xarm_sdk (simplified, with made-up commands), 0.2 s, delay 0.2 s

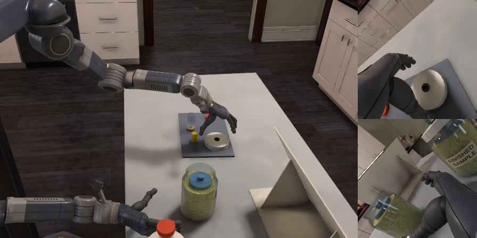R 521 41 89, 64 77 -3, 77 -64 0, 96, tips 15 -24 116, 21 118 117, 4 118 118, -13 119 114, -28 115 94. L 560 478 65, -1 0 -100, -86 -50 0, 96, tips 15 18 119, 21 -112 121, 4 -112 122, -12 -113 118, -28 -110 98. Base. Camera 766 -584 856, -27 78 -57, 94 34 2
right.set_servo_cartesian([520.9, 41.1, 89.1, 176.3, -88.1, 53.9])
right.set_gripper_position(850)
right.move_thumb(15.4, -23.7, 115.9)
right.move_index(21.0, 118.0, 116.8)
right.move_middle(3.9, 118.2, 117.7)
right.move_ring(-12.7, 118.8, 114.3)
right.move_little(-28.0, 115.4, 93.9)
left.set_servo_cartesian([560.2, 477.9, 65.1, 179.7, 0.2, -59.8])
left.set_gripper_position(850)
left.move_thumb(15.0, 18.1, 119.5)
left.move_index(20.9, -112.0, 121.1)
left.move_middle(3.8, -112.0, 121.9)
left.move_ring(-12.5, -112.9, 117.9)
left.move_little(-28.3, -109.9, 98.3)
base.move(0.0, 0.0, 0.0)

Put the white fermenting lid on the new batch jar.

right.move_thumb(15.6, -23.8, 115.7)
right.move_index(20.9, 118.1, 116.8)
right.move_middle(3.9, 118.6, 117.6)
right.move_ring(-12.7, 119.0, 114.5)
right.move_little(-27.8, 115.3, 94.1)
left.set_servo_cartesian([561.4, 477.4, 30.9, 179.7, 0.2, -59.8])
left.move_thumb(15.0, 14.1, 122.5)
left.move_index(20.9, -105.0, 125.1)
left.move_middle(3.8, -108.1, 124.9)
left.move_ring(-12.5, -108.9, 120.9)
left.move_little(-28.3, -105.9, 101.3)
base.move(-0.2, 0.0, 0.0)
